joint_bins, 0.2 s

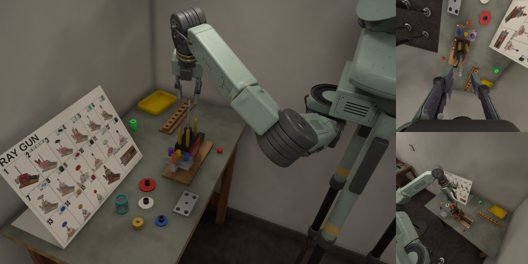R joints -84 111 63 102 51 97 38, 623 129 1079, 10 -26 -96, 94 35 0, 38. Torso joints 613. Base. Camera 244 870 1571, 33 -72 -61, -89 -45 6

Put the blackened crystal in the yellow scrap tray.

125 120 135 144 136 117 123 81 128 128 128 128
